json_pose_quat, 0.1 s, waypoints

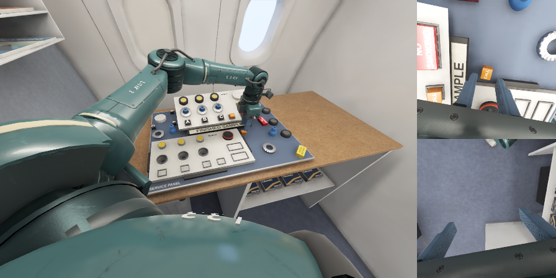R 242 -440 202, 1 0 -100, 54 84 0, 110. L 586 197 75, -1 -1 -100, -73 -69 1, 32. Base. Head 36 45. Camera 95 47 473, 58 41 -71, 58 -81 0
{"right": {"position": [0.242, -0.440, 0.202], "rotation": [0.005, 0.281, 0.960, 0.000], "gripper": 0.110}, "left": {"position": [0.586, 0.197, 0.075], "rotation": [0.004, 0.919, -0.395, -0.001], "gripper": 0.032}, "base": [0.000, 0.000, 0.000], "head": [0.621, 0.785]}

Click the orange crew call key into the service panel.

{"right": {"position": [0.243, -0.440, 0.201], "rotation": [0.005, 0.277, 0.961, 0.002]}, "left": {"position": [0.587, 0.195, 0.049], "rotation": [0.003, 0.920, -0.392, 0.001]}, "head": [0.615, 0.783]}
